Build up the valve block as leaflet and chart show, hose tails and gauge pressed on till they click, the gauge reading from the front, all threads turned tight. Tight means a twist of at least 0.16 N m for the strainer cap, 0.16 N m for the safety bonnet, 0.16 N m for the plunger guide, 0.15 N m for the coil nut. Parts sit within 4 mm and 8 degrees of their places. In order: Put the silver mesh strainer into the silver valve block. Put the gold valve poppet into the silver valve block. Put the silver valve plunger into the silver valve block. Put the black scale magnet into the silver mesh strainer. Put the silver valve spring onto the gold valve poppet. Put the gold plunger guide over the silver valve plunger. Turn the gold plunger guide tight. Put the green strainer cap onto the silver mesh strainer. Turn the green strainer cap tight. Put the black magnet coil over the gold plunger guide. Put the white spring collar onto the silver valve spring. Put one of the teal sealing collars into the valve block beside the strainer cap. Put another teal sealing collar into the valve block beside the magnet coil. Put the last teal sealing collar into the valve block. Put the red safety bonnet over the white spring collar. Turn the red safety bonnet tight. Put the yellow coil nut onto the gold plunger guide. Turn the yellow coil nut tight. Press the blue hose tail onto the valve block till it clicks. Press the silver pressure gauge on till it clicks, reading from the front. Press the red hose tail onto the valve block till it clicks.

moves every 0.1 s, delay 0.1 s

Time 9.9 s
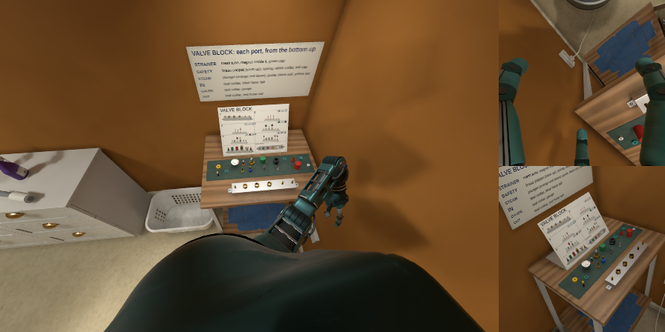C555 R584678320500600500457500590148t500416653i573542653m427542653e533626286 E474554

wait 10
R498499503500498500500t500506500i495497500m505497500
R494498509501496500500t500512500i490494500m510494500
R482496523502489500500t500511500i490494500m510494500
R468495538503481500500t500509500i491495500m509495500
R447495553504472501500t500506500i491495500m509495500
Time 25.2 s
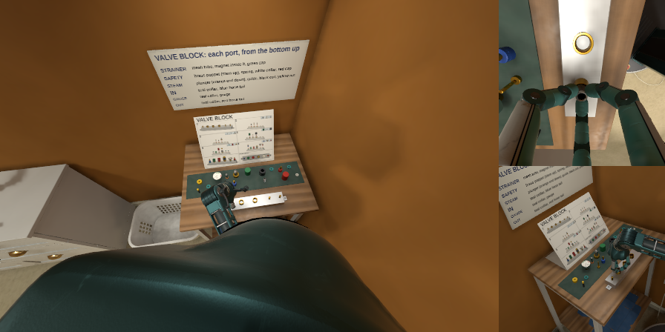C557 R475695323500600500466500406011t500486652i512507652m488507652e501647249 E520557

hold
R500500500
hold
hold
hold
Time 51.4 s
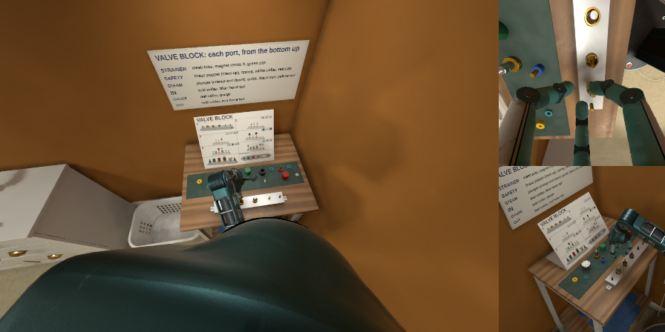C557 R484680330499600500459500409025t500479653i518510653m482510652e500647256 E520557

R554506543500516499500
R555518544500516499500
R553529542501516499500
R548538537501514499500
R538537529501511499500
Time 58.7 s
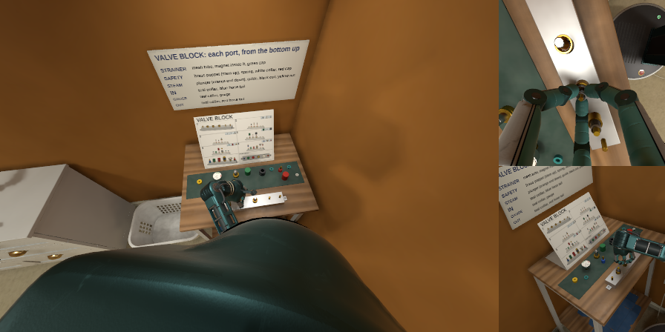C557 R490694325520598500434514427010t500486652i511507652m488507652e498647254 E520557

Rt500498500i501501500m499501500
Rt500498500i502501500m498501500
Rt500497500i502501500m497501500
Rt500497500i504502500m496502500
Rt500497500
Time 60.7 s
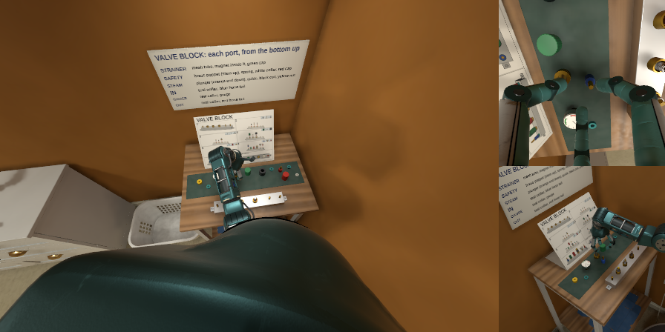C557 R484686359505600500450502413046t500468652i527515652m473516653e492638281 E520557

R496508520
R498508509501498501500
R499504502501499501500
R500501500
hold
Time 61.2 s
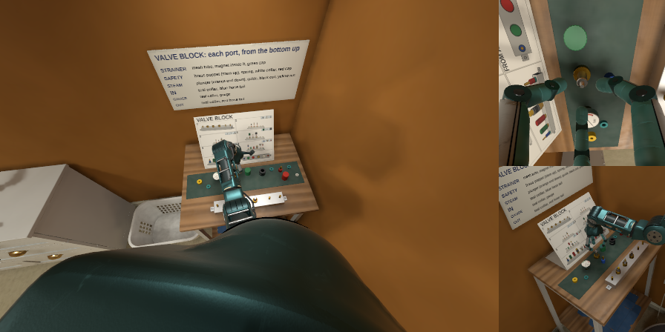C557 R482688369500600500456500410046t500468652i527515652m473516653e492633290 E520557

hold
R500502500
R500505500
R500512500
R500519500
R501525500
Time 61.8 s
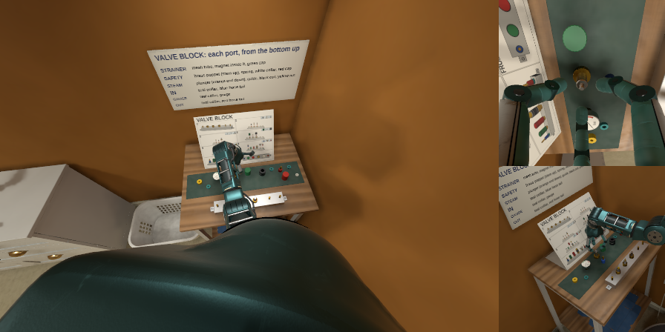C557 R482691369500600500456500410046t500468652i527515652m473516653e492633290 E520557

R501528500
R500527500
R500523500t500503500i498499500m503499500
R500516500t500505500i496498500m504497500
R500508500t500505500
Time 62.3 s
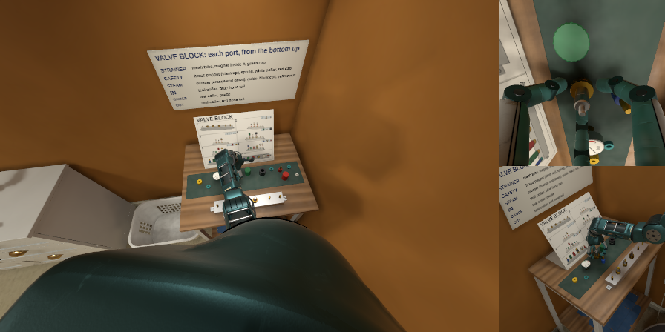C557 R482704369500600500456500410045t500469652i526515652m473515653e491632291 E520557

Rt500505500i496498500m504497500
R500500500500498500500t500505500i496498500m504497500
R500500500t500505500i496498500m504497500
Rt500501500i496498500m502499500
Rt500503499i496498498m504497498
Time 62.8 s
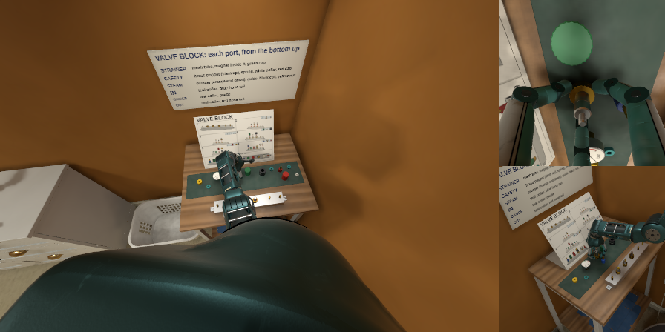C557 R482706369500600500458500409032t500476653i522512653m479512653e491631292 E520557

Rt500507497i491495496m510494496
R500499500t500511495i487492493m514492493
R501494500t500511495m514492493
R502486498
R506472490500499500500
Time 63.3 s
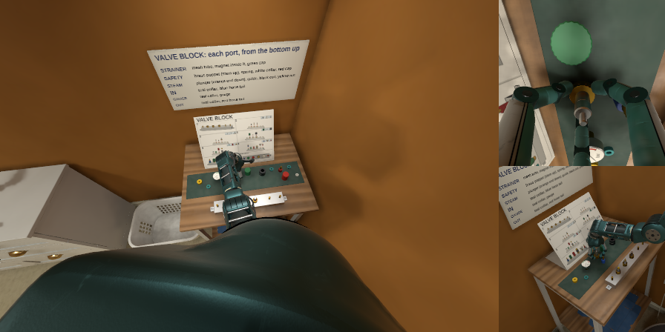C557 R482705369500600500458500409029t500478652i520512652m480511652e492632291 E520557

R511459481500497500500
R520457469500495500500
R528463457500494500500
R534475446499492500500
R538487441499491500500
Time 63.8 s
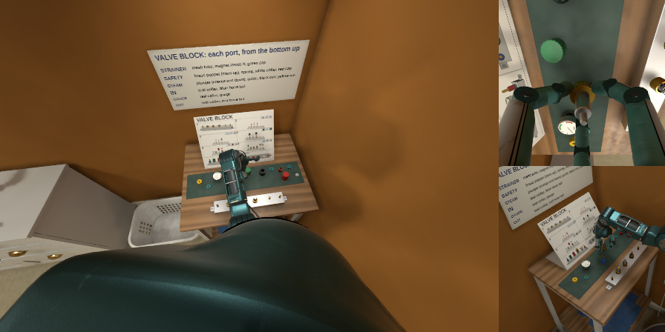C557 R488689360500600501462501407029t500478652i520512652m481511652e497641276 E520557

R537497442499491500500
R533502448499492499500
R525505461499494499500
R515509477
R507509490499499500500
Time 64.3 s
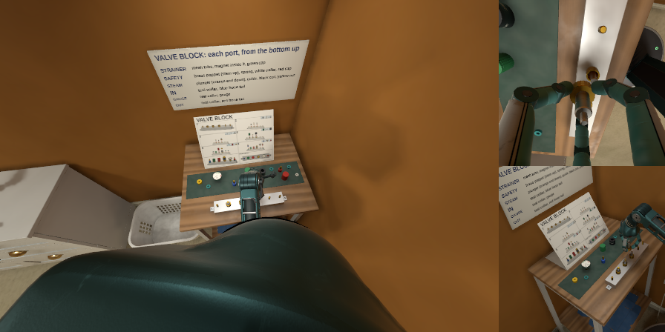C557 R506685331500600501477501403029t500478652i520512652m481511652e504647250 E520557

R502505497
hold
hold
hold
R500501500499500500500
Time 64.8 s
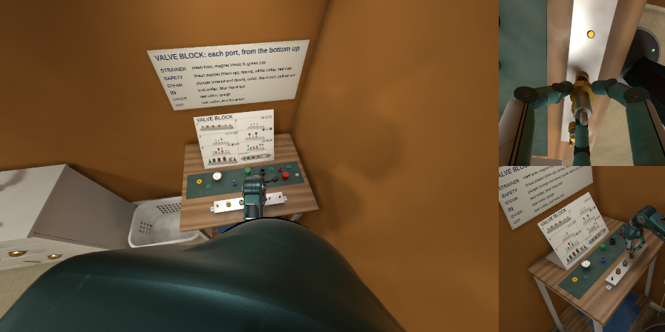C557 R508687328500600500478500402029t500478652i520512652m481511652e504648247 E520557

R500503500497500500500
R500505501497500501500
R500505501
R500505500
R500505499
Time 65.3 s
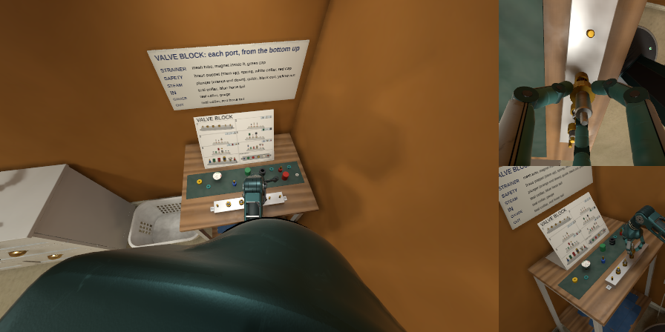C557 R508689328499600497478497403029t500478652i520512652m481511652e504647248 E520557

R500505500
R500505500
R500505500
R500505500
R500505500
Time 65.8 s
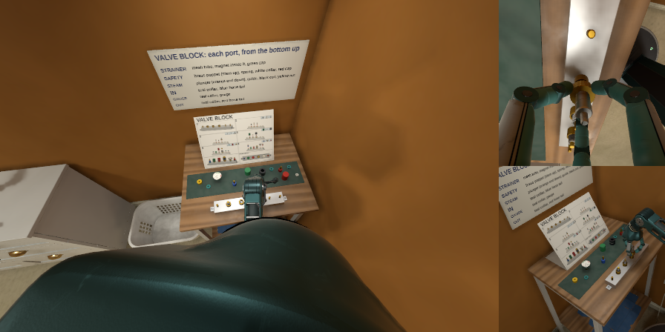C557 R508692328499600497478497403029t500478652i520512652m481511652e504648248 E520557

R500505500
R500505500
R500505500
R500505500
R500504500
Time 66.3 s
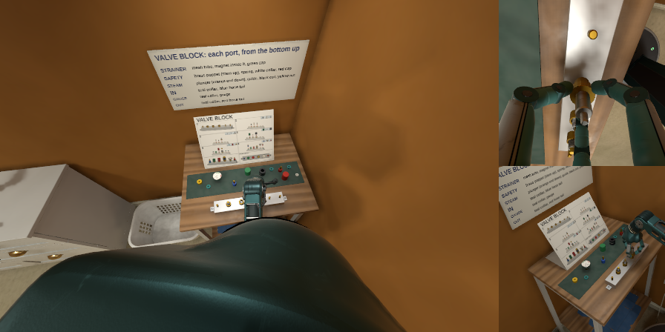C557 R508695328499600497478497403028t500478652i520512652m481511652e504648247 E520557

R500504500
hold
hold
R500500501
hold
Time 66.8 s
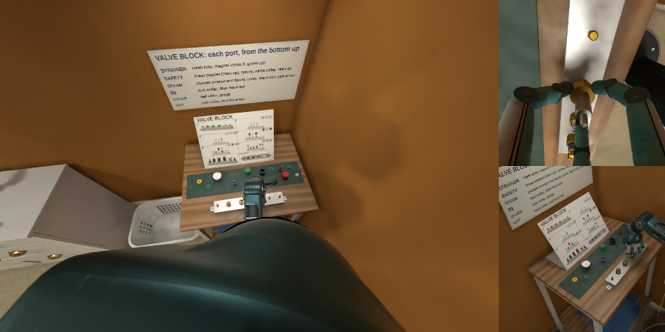C557 R508696328499600497478497403029t500478652i520512652m481511652e504648248 E520557

hold
hold
R500500500
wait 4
R500501500499521500500t500511496i485490493m516491492
R500503499499542500500t500517492i478487488m522488487
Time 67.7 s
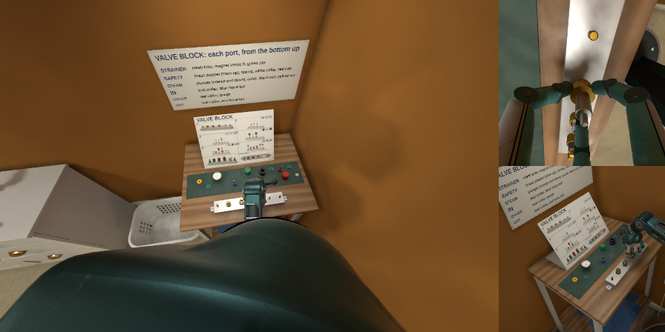C557 R508696328499600497476497403028t500478652i520512652m481511652e504648247 E520557

R500503499500553500500i478487487m523487486
R500502499500554500500t500518492
R499502500500554500500i478487488
R499503500499554499500t500513494i483490491m517490491
R499502499499554500500t500505499i494496498m506497498
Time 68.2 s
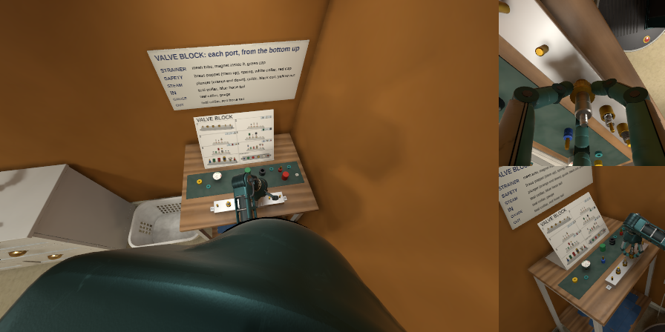C557 R508696328497600499408497461027t500478652i520511651m481511652e503647256 E520557

R499502499499551500500t500499500i501500500m499500500
R499502500499532498500t500499500
R499502500499508496500t500498500i501501500m499501500
R499501499499480497500i501501500m498501500
R499500499500458499500t500497500i503501500m496502500
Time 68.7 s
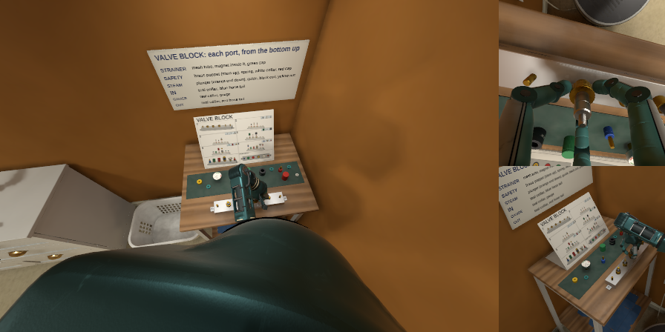C557 R508696328500600500401500512033t500475652i522513652m479512652e501645265 E520557

R500500499500447501500t500497499
R500500499500446501500m498501500
R500500500500446500500t500498500m498501500
R500500500501445500500t500501501i499499501m502499501
R500500500501445501500t500503501i497498501m503498501
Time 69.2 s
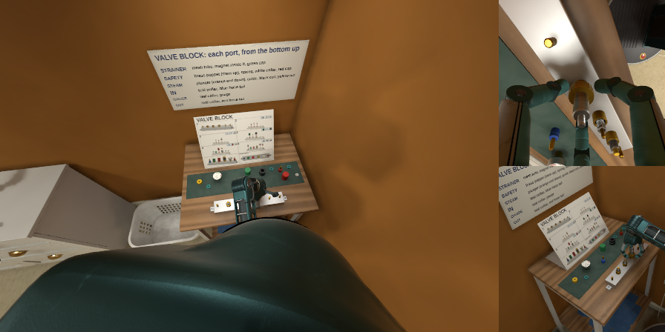C557 R508696328500600499430499428040t500471652i524514652m476514652e503647252 E520557

R501499500501450501500t500504500m504498500
R501499501501469500500t500505500i495497500m504498500
R501500500501492500500t500503499i496498498m504497498
R500500500500520500500t500509496i488493494m513493494
R499500500500542500500t500516492i480488488m521488488
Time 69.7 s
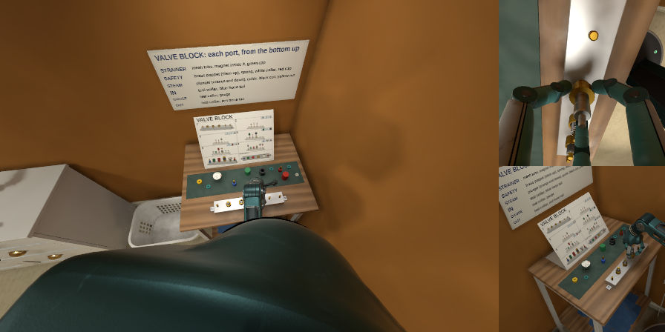C557 R508696328500600500476500403031t500476652i521512652m480512652e504648245 E520557

R499500500500553500500t500517492
R500499500500555500500t500517492i479488489m521488488
R500499500500555499500t500518492i479488488m522487487
R500499500500555499500t500514494i484491492m517490491
R500499501500555499500t500505499i494497498m506496498
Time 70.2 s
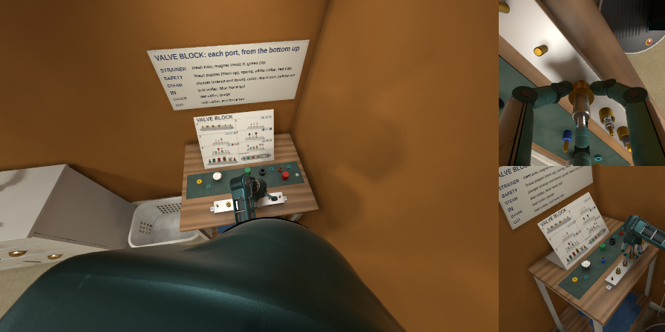C557 R508697327499600500412499452028t500477652i519511651m481511651e503647254 E520557

R500499500500551499500t500499500i501500500m499500500
R500499500499532499500t500499500i501501500
R500499500499508500500t500498499i501501499m499501499
R500500500499479501500t500498499i502501499m499501499
R500500500500458501500t500497500i502501500m498501500
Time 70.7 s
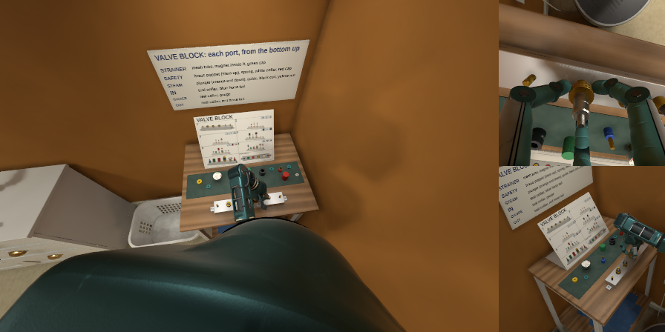C557 R508696328500600500401500513033t500474652i521512651m479512652e501645265 E520557

R500500499500447500500t500498500i502501500
R500500499501445500500m497502500
R500500499501445500500i502501501m497502501
R500500500501446500500t500501501i500500501m501499501
R500500500501446500500t500503501i498499501m503498501
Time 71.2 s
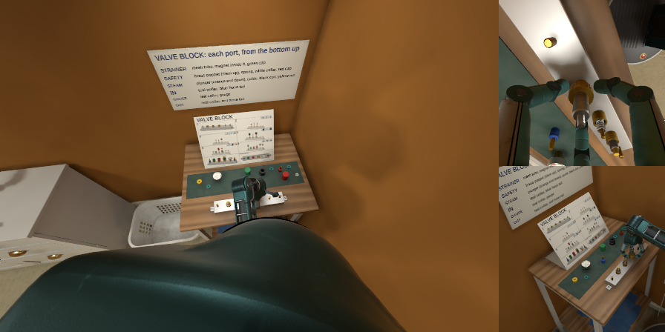C557 R508697328500600499424499435039t500472652i524514651m476514652e503647252 E520557

R500500501501449501500i497498500m504498500
R501499501501468501500t500505500i496498500m504498500
R501500500501492500500t500504499i496498499m505497498
R500500500500521500500t500510496i488493495m513493494
R500500500500542500500t500513494i483490491m518490490
